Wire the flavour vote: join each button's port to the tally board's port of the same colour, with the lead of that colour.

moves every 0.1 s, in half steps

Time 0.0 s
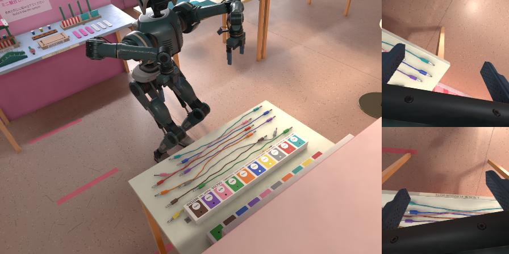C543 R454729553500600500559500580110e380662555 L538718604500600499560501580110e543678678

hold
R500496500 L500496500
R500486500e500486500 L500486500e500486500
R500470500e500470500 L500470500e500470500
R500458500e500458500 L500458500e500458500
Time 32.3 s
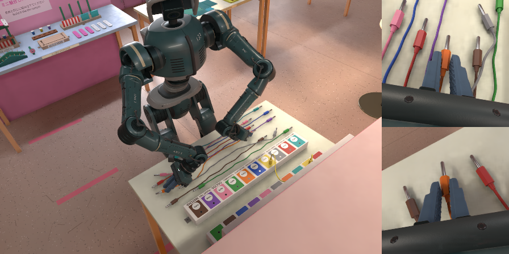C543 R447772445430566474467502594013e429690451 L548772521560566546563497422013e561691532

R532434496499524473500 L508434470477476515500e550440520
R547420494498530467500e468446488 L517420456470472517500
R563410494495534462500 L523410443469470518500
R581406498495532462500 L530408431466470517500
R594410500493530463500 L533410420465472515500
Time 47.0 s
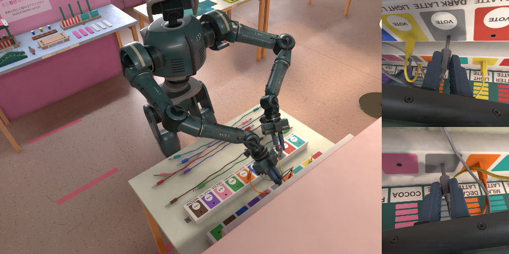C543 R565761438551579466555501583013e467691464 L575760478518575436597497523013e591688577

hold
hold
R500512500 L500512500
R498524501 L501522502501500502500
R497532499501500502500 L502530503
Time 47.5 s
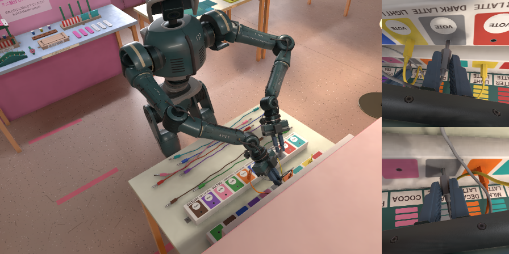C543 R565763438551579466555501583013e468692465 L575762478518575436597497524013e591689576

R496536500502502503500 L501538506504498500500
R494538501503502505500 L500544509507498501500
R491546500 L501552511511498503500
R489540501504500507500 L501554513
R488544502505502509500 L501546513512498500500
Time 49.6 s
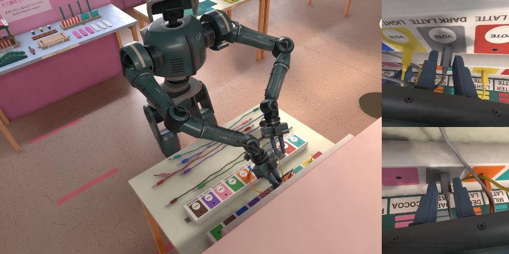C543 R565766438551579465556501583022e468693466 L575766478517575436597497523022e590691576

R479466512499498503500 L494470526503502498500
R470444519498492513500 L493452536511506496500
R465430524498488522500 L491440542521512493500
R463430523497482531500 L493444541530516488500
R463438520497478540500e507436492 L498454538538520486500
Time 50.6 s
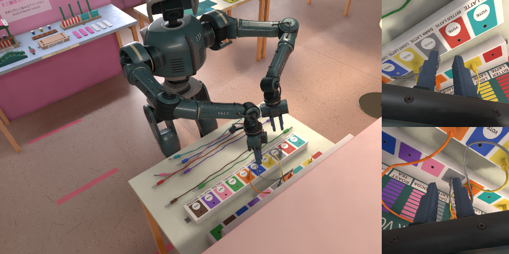C543 R543740449513595471520526594022e464669458 L575746498521595476596475487022e593668575

R427488529496478541500 L515494556540522485500
R424496531496476541500e496478497 L513498557542522486500e495476482
R422502532498476542500e501480502 L513500557542522486500e494478476
R422506532498478542500e504484503 L515504556540522485500e494484481
R425512533497478543500 L516508557540522485500
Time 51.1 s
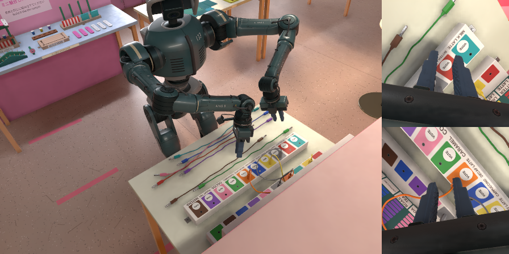C543 R523738457484593467489531594022e463664458 L578745513533594506586473458022e592662571

R426520532496478541500 L514514558540520485500
R428530531496478541500 L512522555540520485500
R434542525497478543500 L511532549542522486500
R444552522497476543500 L512538542542522486500
R454558521496476541500 L510542534540522485500
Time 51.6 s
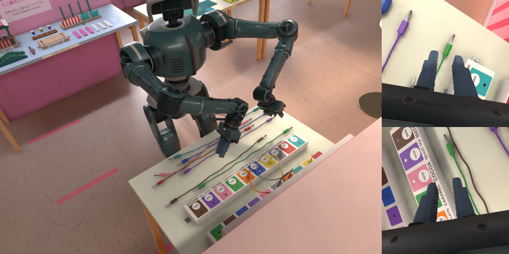C543 R505747464458580457458524587022e468668461 L582752527549581532572483433022e589665562

R463558516497478540500 L506542527538522486500
R475550509497480536500e540540535 L504538519534520488500
R485540506496482530500 L502530512530516488500
R493530504498488522500 L501522506523512492500
R497522502499492514500 L499516503513508495500
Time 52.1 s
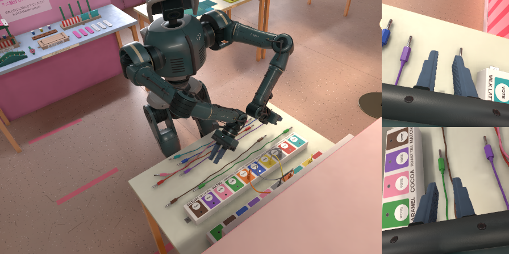C543 R499759467444563447438510578022e477679469 L583761532563564544559498419022e583674550

R500512500499496507500 L500510500506504499500
hold
L500500500500500500500
L498500501
hold
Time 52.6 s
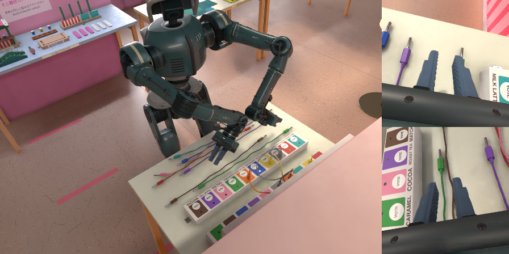C543 R499761467443561446436509577022e478680470 L583762532565562545557500418022e582675548

B500497500
B500492500
B500485500
B500479500
B500474500
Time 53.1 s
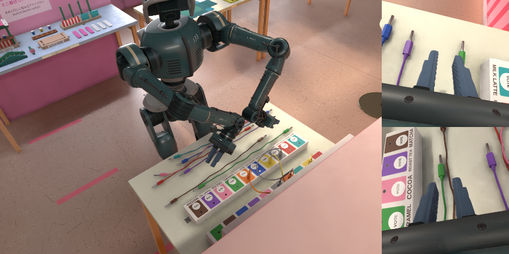C543 R494761464443561446436509577022e473680467 L579762529565562545557500418022e577675545

B500470501
B500467501
B500465500
B500464500
B501465500
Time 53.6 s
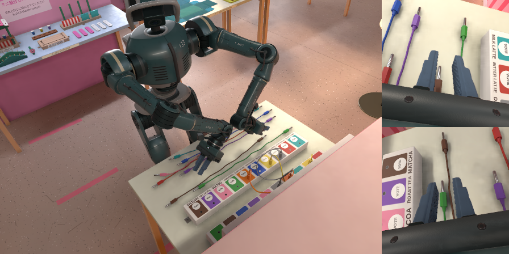C543 R480761453443561446436509577022e459680457 L564762518565562545557500418022e563675535

B501467500
B500469500
B500473501
B500478501
B500484500
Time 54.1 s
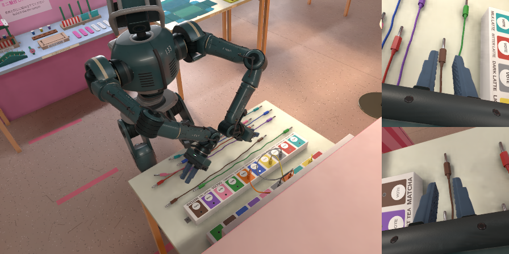C543 R468761445443562446436509576022e447680447 L552762510565562545557500418022e550675526

B500489500
hold
hold
hold
hold
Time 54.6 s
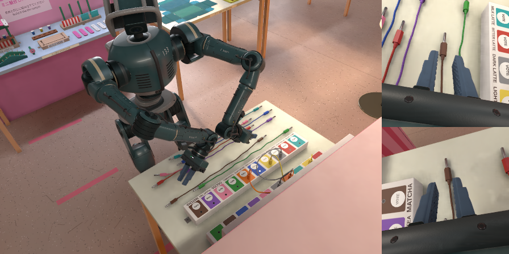C543 R465761443443561445436509576022e444680446 L549762508564562545557500418022e548675524

hold
R487502489 L511504508500498500500
R474506478500502500500 L526512518500494500500
R462518469 L537526525500492500500e516526532
R459534463500504500500 L542538527500492500500e516538537
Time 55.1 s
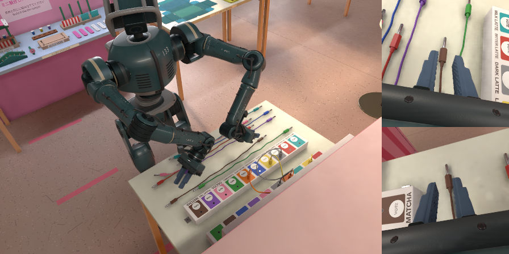C543 R460762439442561446437509577022e441680443 L554765511563562547560500420022e550678528

R466550468 L536550523500494500500e510548534
R479558475 L522554515500496500500e500550521
R491552484 L511546508
R499542494 L503534501
R502524499 L499520498
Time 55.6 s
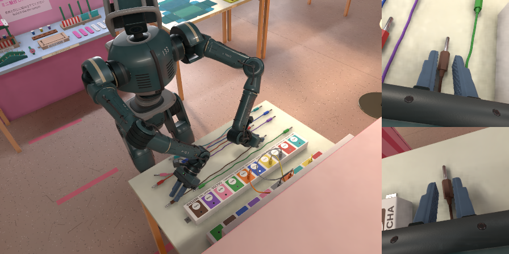C543 R455776433442561447438508578022e438689443 L559777514561562550563500423022e550688532

R500512500 L498510501
R500504500e495512498 L500504500
Re494508497
hold
R502500499500500500478 L500500500500500500478
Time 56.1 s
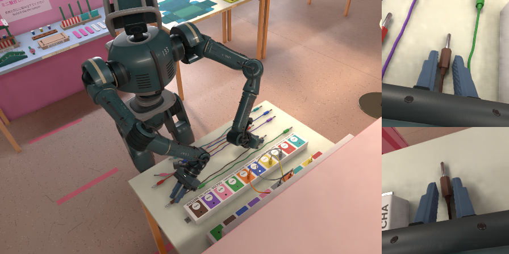C543 R455777433442562447438508578022e438691443 L559778514561561550563500422022e549689532

R500500500
hold
hold
hold
hold
R505486502500504496500 L497486495495496503500
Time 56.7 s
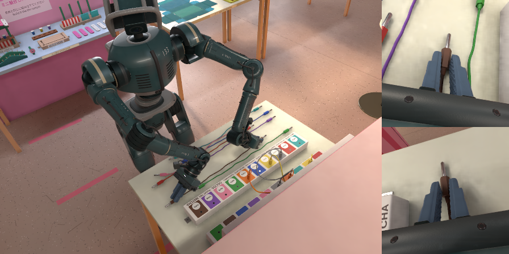C543 R455777433442562447438508578013e438691443 L559778514561561550563500422013e549689532

R511468503501510490500 L495468487487488505500
R513454499504518482500 L494452476480480509500
R515444494505522476500 L492442465475476512500
R518430488507526471500 L488428450471472514500
R522420483507530467500e455432461 L483418436467468514500e514450517
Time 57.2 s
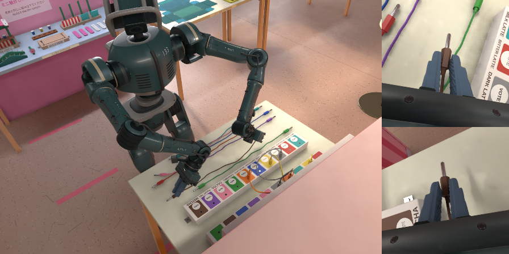C543 R459764432446573458454515587013e431680435 L557765507546576546576492436013e555680538

R526416481504530466500 L476414420466470512500e507452505
R526420481502528467500 L470418409465472511500e501464493
R528426480503524469500 L464426399466476510500e492472477
R529434479504522470500 L461434393468478509500e485476460
R532444480502520471500 L457442386470480508500e480478452
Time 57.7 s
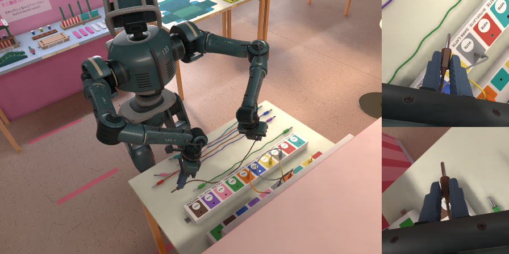C543 R466744427463589473482522596013e419665428 L549744482528591529591484461013e554670534

R530454481501518472500 L455452383470482508500
R532458480500518470500 L453458379468484509500
R532470480500516468500 L449470380465486508500
R531480478500514468500 L448480378465488508500
R532486480499514469500 L449488375465490508500e453502441
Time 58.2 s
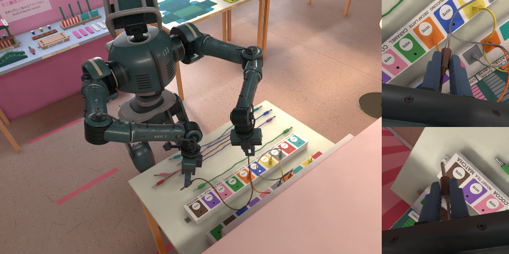C543 R475734422485596477504523597013e411662426 L536733450518598504596483479013e545669519

R533492481499512469500 L448492373465492508500
R531492482499510466500 L446492374463494507500
R529494482500508463500 L444496375461496508500
R529496482501506461500 L444498375457498510500
R525508484502504458500 L451510388455500514500
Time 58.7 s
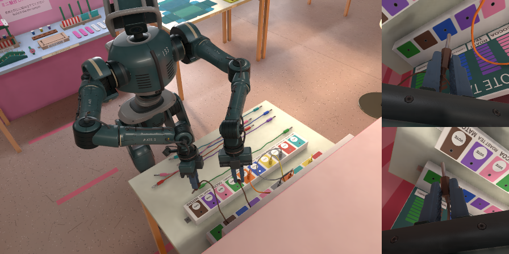C543 R483732417515596478520519596013e402664424 L521732416510596472599487490013e530673505

R519522485502502455500e439530493 L460526408453502515500e479538487
R508548489505498451500e429544496 L473548435454504516500e501548506
R498566492508496452500 L483566461460506515500
R490580494507496459500 L494580485474506510500
R489580497506498469500 L502582499487502505500
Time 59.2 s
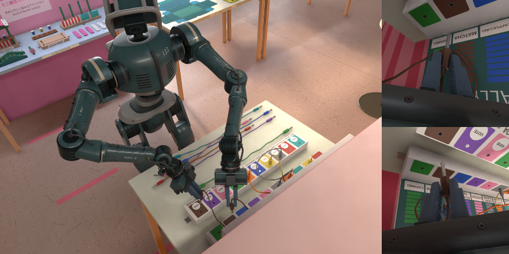C543 R485746414552583483525504597013e385677423 L514745401496580441600497490013e528686506

R492566498504498482500 L504566503495500503500
R497546499 L501546502
R500524500501500497500 L500524500
hold
hold
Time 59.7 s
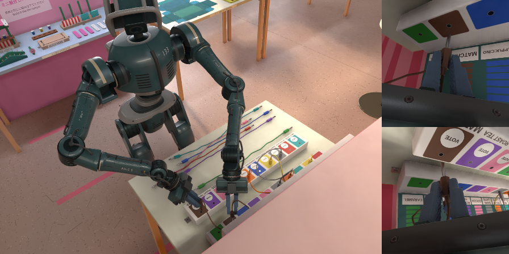C543 R484756414560579485524500597013e382684425 L514755401495579439600499490013e525693507

hold
hold
R498506501 L498508501
R498512501 L496516500
R498516501 L496518500
R500516500 L498514501
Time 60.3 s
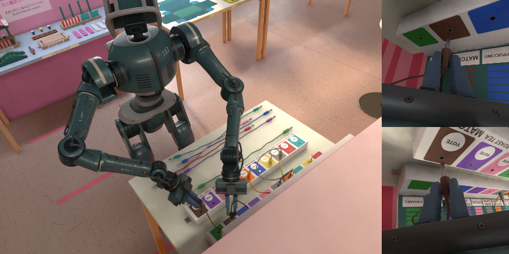C543 R484758414560579485524500597013e382685425 L513758401495579439600499490013e524694506

R500516500 L500516500
R500516500 L500516500
R500510500 L500510500
hold
hold
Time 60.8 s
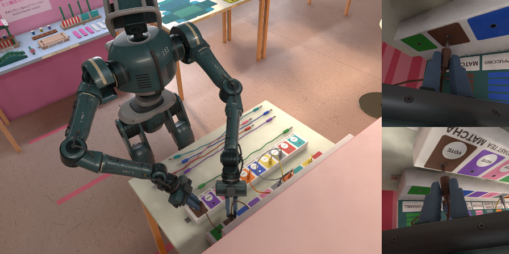C543 R484761414560579485524500597013e383687425 L513761401495579439600499490013e523696506

hold
hold
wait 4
R500510500 L501512502
R500522500498500501500 L502524503502500499500
R496532500499500503500e510510501 L502532503503500498500
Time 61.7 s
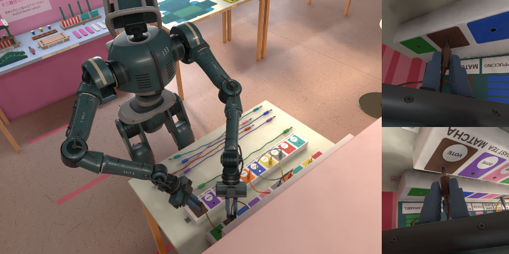C543 R484762414560579485524500597013e383688426 L513762401495579438600499490013e522697506

R494540501e514510501 L503538505506500499500
R493546499503502505500e513514502 L505544509
R489550501503502510500 L504548511509498500500
R489550501504502511500 L505554513
R488544502 L503548514512500498500
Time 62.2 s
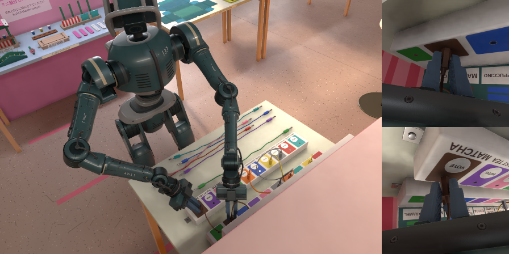C543 R484767414560578484525501597013e384690426 L514766401495578438600499491013e518699505

R488546502 L503544514512500498500
R488546502505500513500
hold
hold
R496522500502500508500 L502522508508500498500
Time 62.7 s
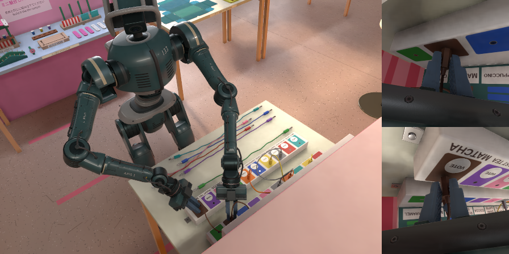C543 R484767414561578484525501597013e384690426 L514766401495578438600499491013e518699505

R503500498502498503500 L499502503503502498500
R503496498501498502500 L498498501502502499500
L498496501e502488495
R504496500 Le498488497
hold
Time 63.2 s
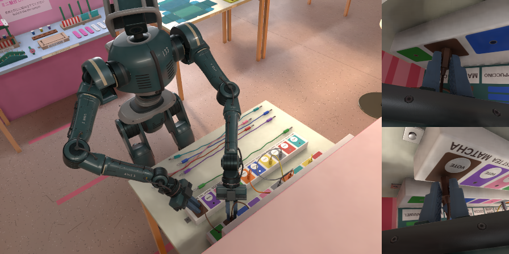C543 R484767414560579485524500597013e384689426 L514766401495578438599498490013e520698505

hold
R503496498500500500510 L498496501500500500510
L498496501500500500509
hold
hold
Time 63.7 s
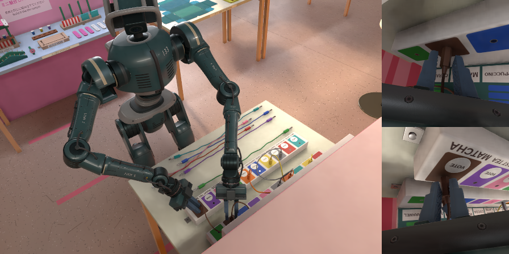C543 R484767414560579485524500597013e384689426 L513766401495578438599498490022e520698506

hold
hold
R498498501 L500498500
R489484504 L501484511502500499500
R476468506499498503500 L503466526503502498500
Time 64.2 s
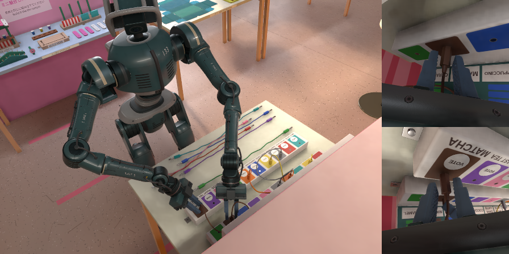C543 R483765414560579485524500597023e383688426 L513765401495579439599498490022e522697506

R466448510497496511500 L505444541510506494500
R462438514497492523500 L506432552519510489500
R469440522493486533500 L511430560530514483500
R478452531493482541500 L517438571537516480500
R486462537493482545500 L524446588538518479500e537434516
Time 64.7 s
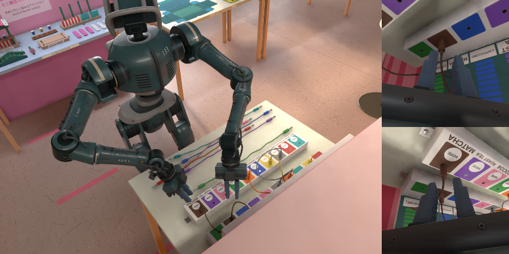C543 R475750419542589486513509599023e381676424 L516748416501590455597489479022e535684511

R490468544493482545500e562454493 L530454603538520479500e542438529
R490476552493484541500e565460493 L534464614537518480500e544448542
R491484553494486535500e562470500 L536474622533516481500e544458546
R489492554496486534500 L538484625531516482500e545464555
R491494553495486532500 L538492625530514483500e540472555
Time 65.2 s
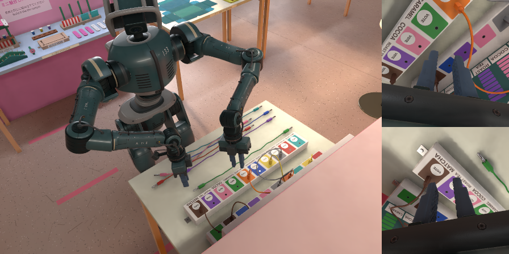C543 R472744432510598484494517598023e397667423 L525739446513598483590481460022e547670523

R491498553494488531500 L538498625530514483500e537478557
R489500554494488531500 L536500626530514483500
R489500554494488531500 L536502626530514483500
R489502554494488531500 L538504625528514484500
R491506553496488530500 L537506624528512484500e522484561
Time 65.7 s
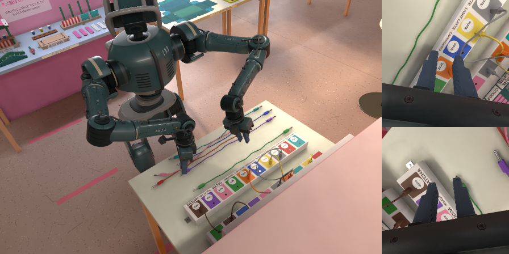C543 R469744446485596478477519596023e415664427 L535739479528596505580479444022e556666540

R491510553496488530500 L537512624530512483500e519490558
R488514552495488532500 L537518624530514483500e515494556
R490518552495486532500 L536526622531514485500
R492526551495486532500 L536536617531514482500
R491536549494486535500 L534546614533516481500
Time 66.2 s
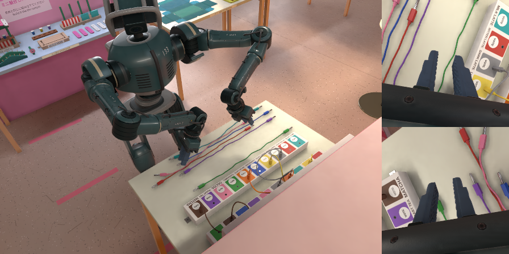C543 R467747459463588471463514592023e433669436 L544743509542588522571484431022e560665554

R490542544492484539500 L530556603537518480500
R491546537493482541500 L525562587537518477500
R494542526494484538500 L519556563534516479500
R497534515495486532500 L513544539527514483500
R499524510497490523500 L506532519521510488500
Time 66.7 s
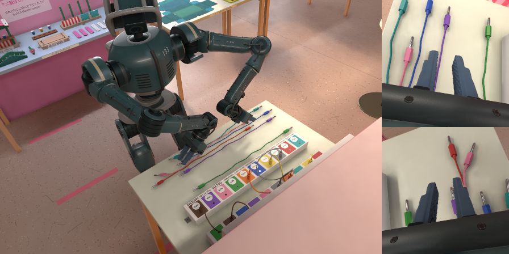C543 R465759468438567458445503584023e449682451 L551758532563567540556496417022e559675551

R500516504496494514500e518516529 L501524506514506492500e488520463
R500510500 L498514501507504496500
R500504500499498503500
hold
hold
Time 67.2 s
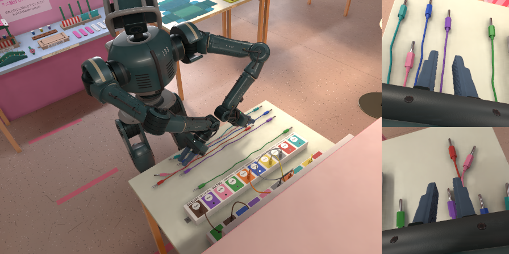C543 R465761469435561455442500582023e452685456 L551762533567561542553500415022e557678546

hold
hold
R499500498
R499502498
hold
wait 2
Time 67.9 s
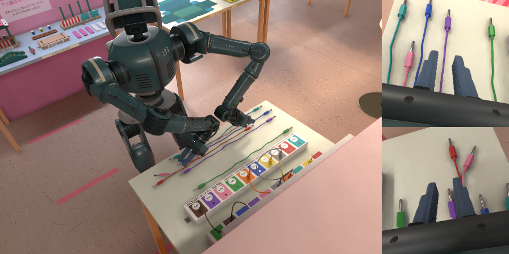C543 R464761469435561455443500582023e451685455 L551762533567562542553500415022e557678546

B500502500
B500509500
R500500500 B500517500
B500524500
B500528500
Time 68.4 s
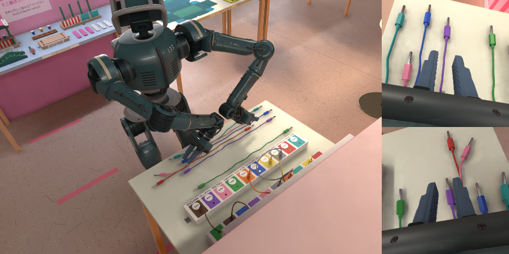C543 R471761473436561455443500582023e456685459 L558762537567562542553500415022e563678549

B500529500
B500525499
B500519499
B500510500
hold
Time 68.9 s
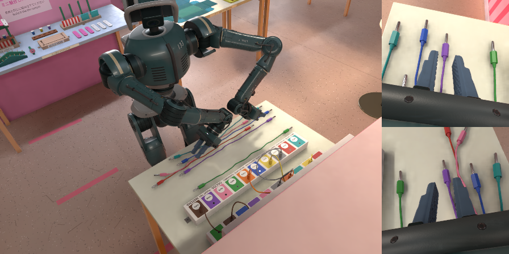C543 R479761479435561455443500582023e466685466 L566762543567562542553500415022e572678556

hold
hold
hold
hold
hold
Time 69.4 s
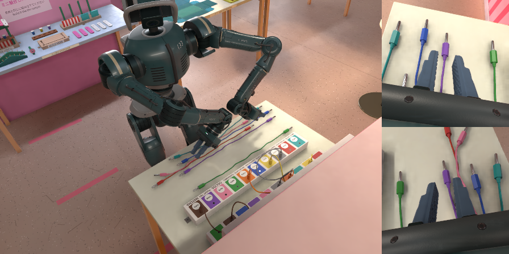C543 R479761479435561455443500582023e466685466 L566762543567562542553500415022e572678556

R488504491 L513504507500498500500
R476510481500498500500 L528510514500496500500
R467524473500496500500 L540522519500494500500e508512539
R465538469500496500500 L544534521500494500500e507528549
R469550474 L539548520500494500500e501540538
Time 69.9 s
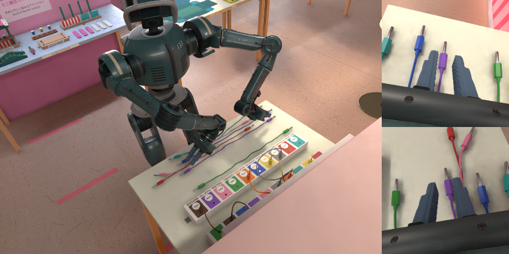C543 R472768473436561453441500581023e462686461 L574767547565561545557500418022e573681563

R478554480500498500500 L527556512500496500500e495540516
R488550491 L513550507e492538507
R496538497 L504538503e492534507
R500522500 L500524500e495522507
R500510500 L500512500e496510497
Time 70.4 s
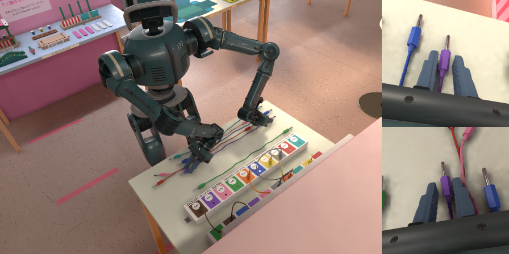C543 R469778471437561453440500580023e460693463 L577778549564561546558500419022e572690566

Le499502498
hold
R500500500500500500477 L500500500500500500478
hold
hold
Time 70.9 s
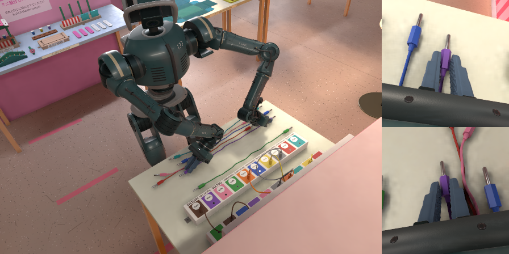C543 R469778471437561453440500580014e460693463 L577778549564561546558500419014e571690566

hold
hold
hold
R505484502502506495500 L496486493495494503500
R513468502500512488500 L492468486490490506500
R517452493501518481500 L491452475483484510500
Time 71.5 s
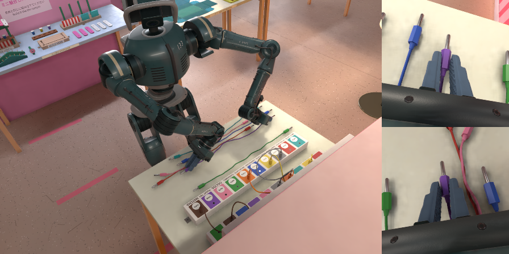C543 R471773472438565457445503584013e460691461 L576774547560566546562498422013e572688568

R517442486501524474500 L493442463476478511500
R519428476501530469500e459428443 L490430441473472513500
R519420469500534468500 L486422425471470514500
R522420462500532468500 L482420414470472512500
R523424460499530469500 L477424405472474511500
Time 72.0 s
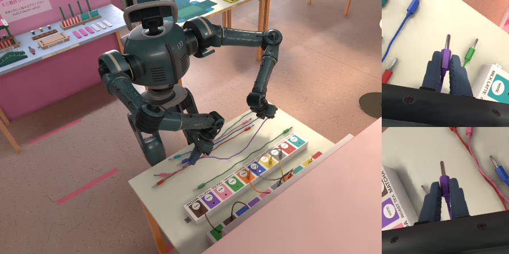C543 R476754464450582473473515595013e449674447 L572754528541583539580488442013e575678571

R525430459498526471500 L475432397474478510500e498470455
R527438458499522473500 L472438392474480507500e494476444
R527448458497520474500 L469446387474482507500e490486441
R528454457497520474500 L467456383474484507500e485492437
R527462455497520474500 L468464381474484507500e481490428
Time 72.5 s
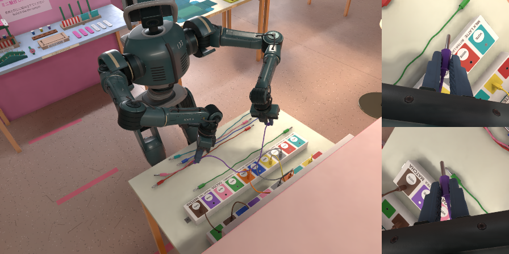C543 R484739453467592480498521598013e436662440 L564739499528593524590483460013e573673557

R527466453497518474500e465482487 L465470380474486507500
R525474454494516473500e466482489 L464474378473486506500
R529478454493516472500e470482492 L463478376472488507500
R526490456496514472500 L463490376472490507500
R527490453496514472500 L464492374472490507500
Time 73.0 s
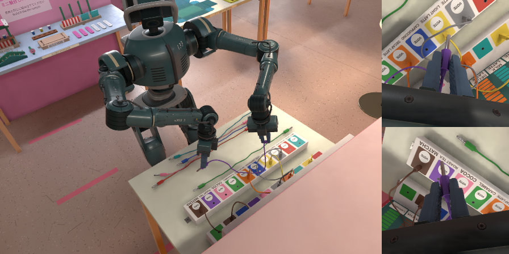C543 R491733440488597480518522596013e428659437 L554734465520598504595482476013e564672537

R526494456496512472500 L461496373472492507500
R526494456495510471500 L459496374472492507500
R526494456496510468500 L461496373467494507500
R524498457496510463500 L462500375464496509500
R520510459495508459500 L463512385460498511500
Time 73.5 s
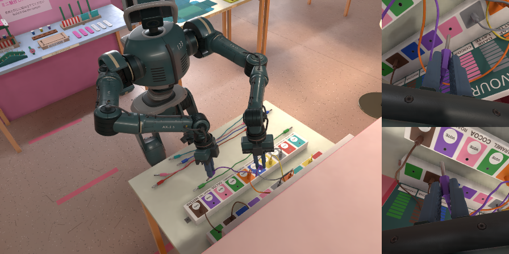C543 R498732429516596476533518593013e418661435 L543733432512597477598485487013e549676520

R515526462495506455500 L468528398455498514500
R505548472498504451500 L481550428452500517500e500548509
R495568482499504450500 L491568459455504518500
R489580492500502459500 L500580488463504516500
R490582499501500469500 L503582505471504514500
